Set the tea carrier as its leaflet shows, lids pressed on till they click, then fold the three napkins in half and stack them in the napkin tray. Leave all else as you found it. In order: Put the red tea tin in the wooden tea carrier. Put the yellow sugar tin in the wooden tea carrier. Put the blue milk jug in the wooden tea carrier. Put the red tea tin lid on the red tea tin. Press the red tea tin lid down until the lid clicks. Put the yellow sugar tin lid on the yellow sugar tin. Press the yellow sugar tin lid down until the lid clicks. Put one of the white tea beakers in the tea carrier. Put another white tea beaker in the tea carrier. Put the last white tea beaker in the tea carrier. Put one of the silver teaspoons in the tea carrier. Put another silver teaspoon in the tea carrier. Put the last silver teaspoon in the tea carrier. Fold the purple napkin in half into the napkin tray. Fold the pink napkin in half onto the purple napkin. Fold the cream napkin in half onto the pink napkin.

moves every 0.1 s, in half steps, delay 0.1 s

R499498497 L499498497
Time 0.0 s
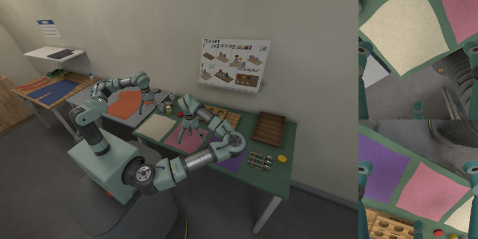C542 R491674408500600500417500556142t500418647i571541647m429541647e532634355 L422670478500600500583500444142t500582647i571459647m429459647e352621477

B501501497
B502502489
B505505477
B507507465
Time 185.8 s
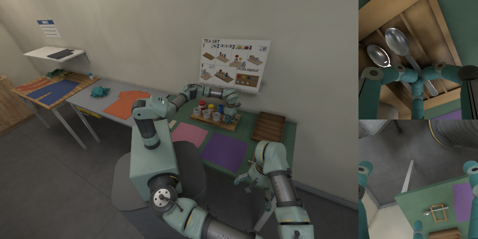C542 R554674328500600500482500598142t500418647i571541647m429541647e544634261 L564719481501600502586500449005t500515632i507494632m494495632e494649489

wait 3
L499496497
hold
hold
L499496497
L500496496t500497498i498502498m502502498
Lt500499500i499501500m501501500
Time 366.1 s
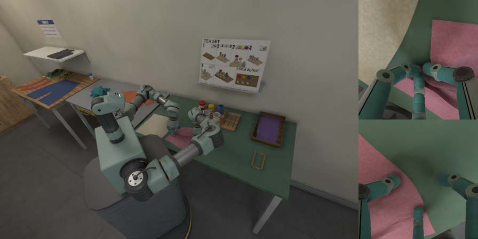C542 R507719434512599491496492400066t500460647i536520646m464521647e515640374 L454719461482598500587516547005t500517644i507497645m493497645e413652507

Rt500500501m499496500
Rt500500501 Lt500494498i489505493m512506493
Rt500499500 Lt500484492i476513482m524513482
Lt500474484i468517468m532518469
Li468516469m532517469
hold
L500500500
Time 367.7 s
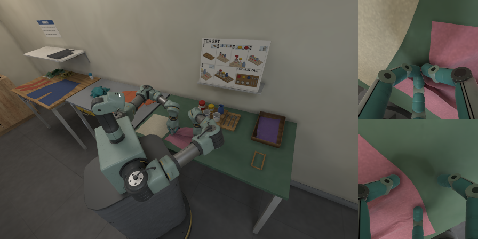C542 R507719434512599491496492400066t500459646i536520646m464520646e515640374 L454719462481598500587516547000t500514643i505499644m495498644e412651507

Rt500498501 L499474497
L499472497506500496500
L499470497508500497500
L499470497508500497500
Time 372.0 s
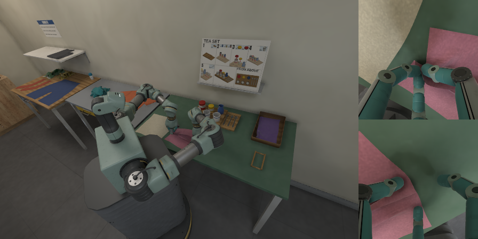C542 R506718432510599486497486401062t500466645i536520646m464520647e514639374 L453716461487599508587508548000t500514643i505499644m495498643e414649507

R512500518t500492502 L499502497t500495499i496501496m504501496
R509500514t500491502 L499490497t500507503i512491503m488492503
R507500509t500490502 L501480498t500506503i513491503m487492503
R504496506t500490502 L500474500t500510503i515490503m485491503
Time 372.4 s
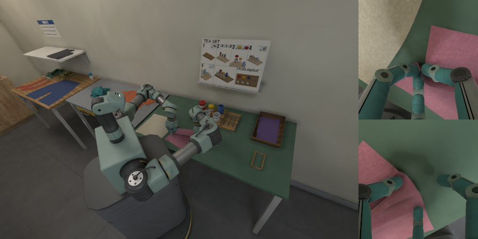C542 R508718435510599486497486401063t500464646i536520646m464520647e513640376 L453717461487599508587508548010t500516645i510495645m490495644e414650507

R500490500t500489501 L502474505503500499500t500505501i508495501m492495501
R494488489 L503482519504498495500m497498500
R486488480 L509488532507494492500
R483492472t500502500 L511494543508492490500
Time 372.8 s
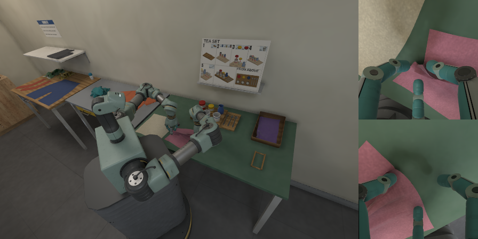C542 R507717435510598486497486401070t500453647i536520646m464520647e513639377 L454713463488599509587506548031t500523647i520488647m480489646e413647507

R482498469t500505500 L511496547509490488500
R488504476t500505500 L513498550509490488500
R492506486 L512498552511492489500
R497508492 L512498546509492488500
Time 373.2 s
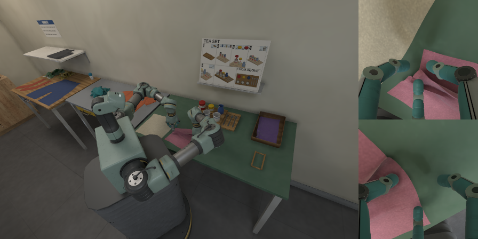C542 R505717431510598486497486401067t500457647i536520646m464520647e515638374 L456713471494599513584498554031t500523647i520488647m480489646e408646509

L509498538508494490500
R500504496t500501500 L506498522
hold
R500504496497500501500
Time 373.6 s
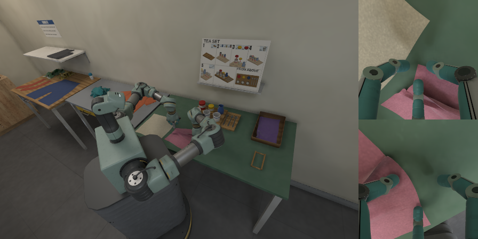C542 R505718430510599486497486401067t500458647i536520646m464520647e515639373 L458713478498598517583492556031t500523647i520488647m480489646e404646509

Rt500501500
L499496497
hold
L500502500
Rt500501500 L503510508
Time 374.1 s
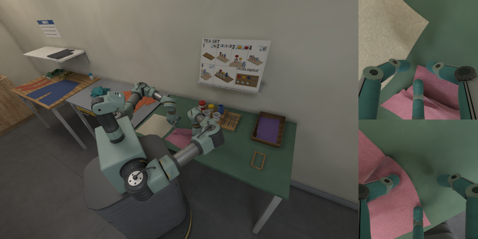C542 R505718431510599486497486401067t500459647i536520646m464520647e515639373 L458713478498598517583492556031t500523647i520488647m480489646e404646509

L504518512
L503520508
L501520503
L501518498
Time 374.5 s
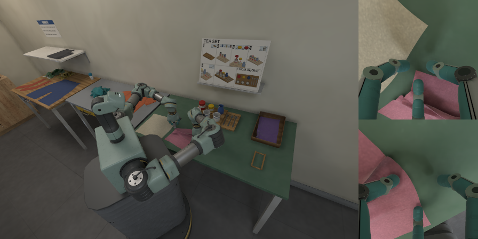C542 R505718431510599486497486401067t500459646i536520646m464520647e515639373 L459716480498598517582492556031t500523647i520488647m480489646e403647509

L499514497
L499510497
L501506498
L501502503
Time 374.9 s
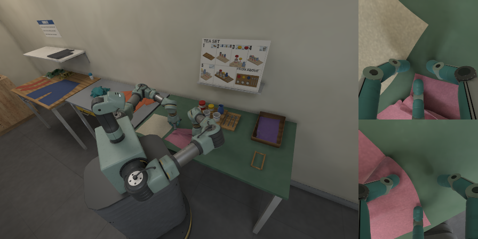C542 R505718431510599486497486401067t500459646i536520646m464520647e515639373 L459719480498598517583492556030t500523647i520488647m480489646e403649509

L503502508
L506502513m499500501
L510502519
Rt500502500 L514502525m500502501
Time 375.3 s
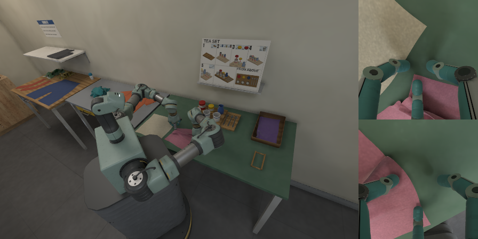C542 R505718430510599486497486401067t500458647i536520646m464520647e515639373 L460719481498599517583492556031t500523647i520488647m480486646e403649509

L516502530
L520502531m499505501
L522502532
L524502533m499506501
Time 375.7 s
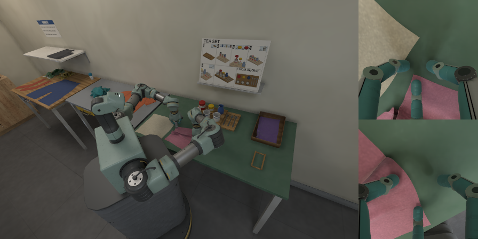C542 R505718430510599486497486401067t500458646i536520646m464520647e515639373 L462719485498599517583492556031t500523647i520488647m481485646e403649509

Rt500502500 L526502534m498507501
L526502532
L529502531
L529502531m497506501
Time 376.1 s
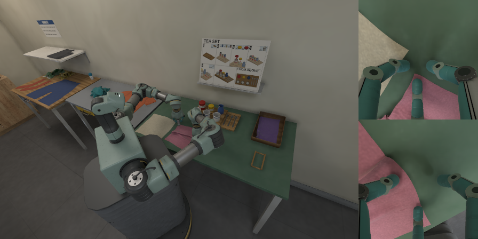C542 R505718430510599486497486401067t500458646i536520646m464520647e515639373 L466719491498599517583493556030t500523647i520488647m482488646e404648509

L530502529
Rt500503500 L530502529m496506501
L530502527
L528502526m495505501
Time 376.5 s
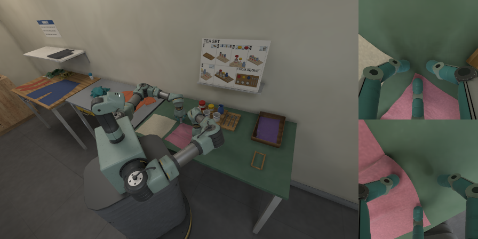C542 R505718431510599486497486401067t500459646i536520646m464520647e515639373 L471719495498599517583493556029t500523647i520488647m482489646e407648509

L528502522
L525502518m495504501
L522502515m495504501
L516502513m494504501
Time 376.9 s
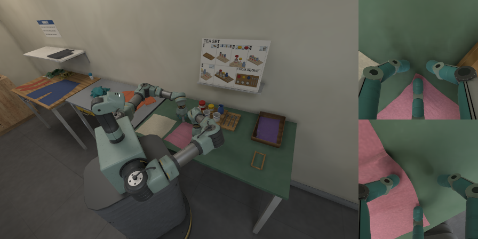C542 R505718431510599486497486401067t500459646i536520646m464520647e515639373 L475719499498599517583493556030t500523647i520488647m481489646e410648508

hold
hold
L504502501m494505501
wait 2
Rt500503501
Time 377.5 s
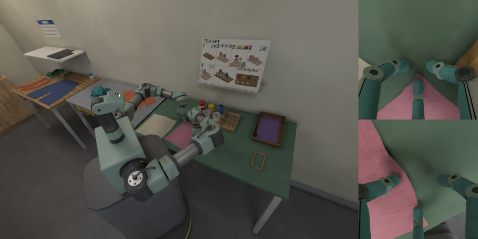C542 R505718431510599486497486401067t500459647i536520646m464520647e515639373 L477719500498599517583492556030t500523647i520488647m480489646e411648508

L503500499
L503494499m494504502
Rt500502500 L503488499
L501484496
L497480492t500501500i501499500m496499501
L491482486499502502500m502496499
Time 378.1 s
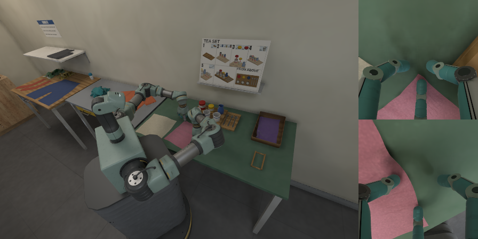C542 R505718431510599486497487401066t500460647i536520646m464520647e515639373 L477718501498598517583492556033t500523647i520488647m475493648e411648508

L483486476496506505500t500503500i502498500m502494499
Rt500501499 L475492465493510506500i502499500m502496499
L469492453493512508500t500503500i503499500m499497499
L464492445492514510500t500503500i503499500m498498500
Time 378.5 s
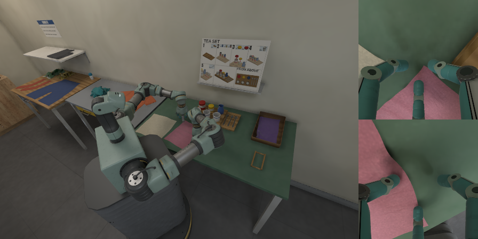C542 R505718431510599486497486401066t500459647i536520646m464520647e515639373 L474716496496599515585495553036t500526647i522487647m477487647e410646508

L459492439491516512500t500503500i503498500m497498500
L458494436490516513500t500504500i504498500m496498500
L458494436489516513500m497498500
L459494439489516513500t500505500i504498500m496497500
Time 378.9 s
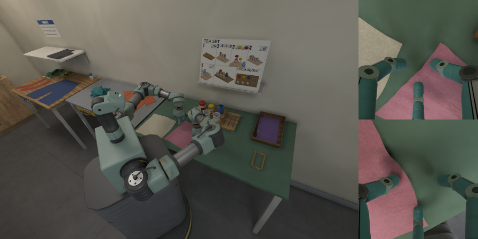C542 R505718431510599486497486401067t500459646i536520646m464520647e515639373 L467715486491599511589504545045t500530647i526485647m474485647e409646508

L461494442489516511500t500503500
L465494448492514510500t500504500i503498500m497498500
L469496453493512508500
Rt500502501 L477500465495508507500
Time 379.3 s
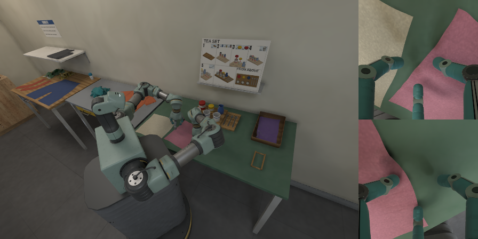C542 R505718431510599486497486401067t500459646i536520646m464520647e515639373 L461714477485599506593511536053t500535647i530483647m470483647e409646508

L483506472
L489510479
L491514484
L494514489
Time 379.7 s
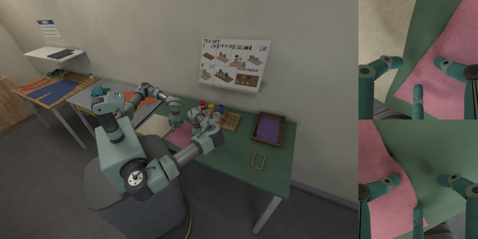C542 R505718431510599486497486401066t500459647i536520646m464520647e515639373 L458716472483598505593514534055t500536647i531483647m469482647e410647508

L497514492
Rt500501500 L498512495
L499510497
R497504492 L497506497
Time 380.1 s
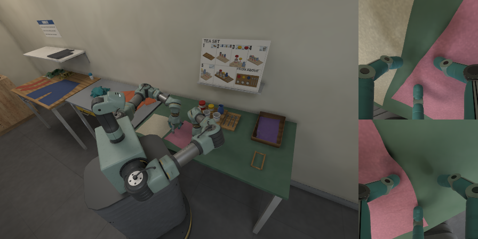C542 R505718431510599486497486401066t500459647i536520646m464520647e515639373 L457718471483599505593514534055t500535647i531483647m469482647e410648508

R494504489498502499500 L494504493t500501500e505498498
R490504487 L491504490
R487504484497504501500 L488504487
R486504482497504501500 L487504484
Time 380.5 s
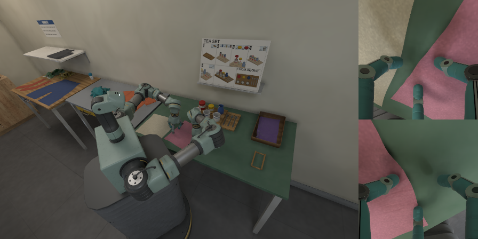C542 R504718430510599486496487401067t500458647i536520646m464520647e515639373 L457718471484599505593513534055t500536646i531483647m469482647e410648508

R484504481497504501500t500503499 L484504481
R484504481497504501500 L484504481
R484504481497504501500 L484504481
R484502481497504501500 L483504483t500497501
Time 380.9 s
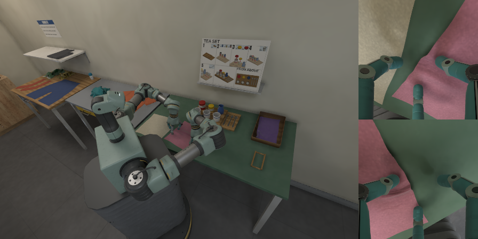C542 R502718428509599486493487401067t500459646i536520646m464520647e516639372 L456718469485599505593512534057t500538647i531483647m469482647e410648508

R486502482497504501500 L483504483
R487502484 L485504483t500495500
R488502487497502501500 L486506486
R491502490497502501500 L487506489t500493499
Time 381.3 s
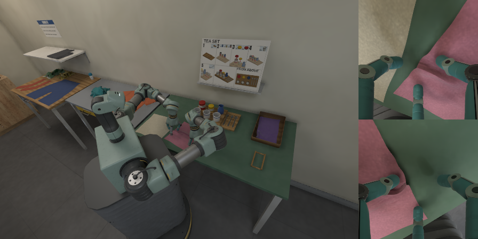C542 R500718426509599486491487401067t500459646i536520646m464520647e517639370 L454718467485599505593512534057t500539647i531483647m469482647e410648508

Lt500493499
Rt500502501 Lt500493499
hold
Lt500494499
hold
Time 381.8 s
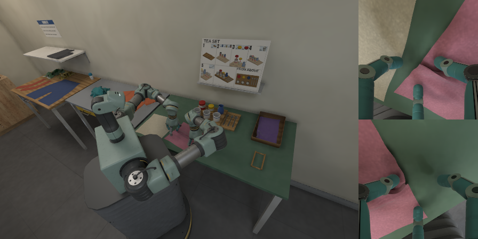C542 R500718425509599486490487401067t500459647i536520646m464520647e517639370 L454718466485599505593512534055t500536647i531483647m469482647e410649508

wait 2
R496498494 L493498497
R498492495 L494492498
R498488499496502500500 L499488502499500504500
R503486508497506501500t500503500i498499501m502499500 L507484505t500499500i499501500m501501500
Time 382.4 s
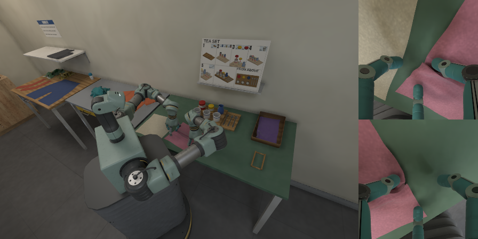C542 R499718425508599485490486401066t500460647i536520646m464520647e517639370 L453718466484599505593514533052t500532646i531483647m469482647e410649508

R506490517497508501500t500505499i495497500m506497499 L512488509t500502501
R509494521500508500500t500503499i498499500m503498500 L515492510499500502500
R506498517500508500500t500506499i494497499m506497499 L512496507i499500500
R502500511500506500500t500513497i485492496m514492496 L507498503t500501500
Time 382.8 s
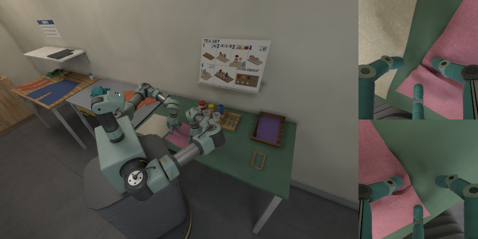C542 R501716428507598484485485402058t500464646i533519646m468518646e515638372 L455717468483598504593515533052t500533647i530483647m470483647e410647508

R500502506t500502500i496498500m504498500 L503500499
R500504504t500497501i502501501m498501501 L501502498
R499504502 L501504498
R500506500 L501506498
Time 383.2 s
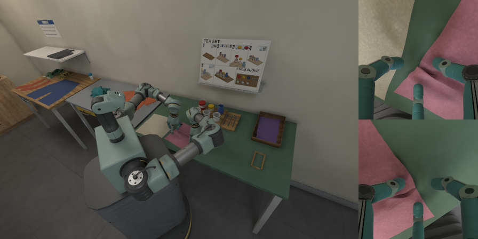C542 R501717429507598483483485403048t500468646i528516646m473516646e514639374 L456717468482598504593515533052t500533647i529483647m470483647e411647508

R498506499 L499508497
R499506497 L499508497
R500504500 L500506500
R504504501 L501504503t500501500
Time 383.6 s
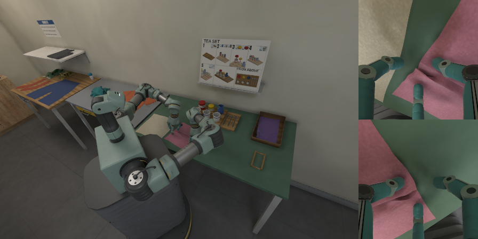C542 R501718430507598484483485403051t500467646i529517646m471517646e514639374 L456718469483598504593515533051t500533646i529483647m470483647e411648508

R506502507 L506504507
R509502510t500497501 L508502512t500503501
R514502514 L511502515t500504501
R516502515t500495501 L514502518t500506502
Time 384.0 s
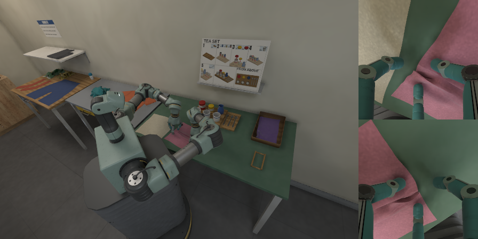C542 R502718431507598484484485402050t500469646i529517646m471517646e514640375 L457719470483598504593515533050t500530645i529483647m470483647e411648508

R516502515 L514502518t500507502
R516502515t500493502 L516500519t500508502
R514502514t500493502 L514500518t500509503
R512502513 L511502515t500510503
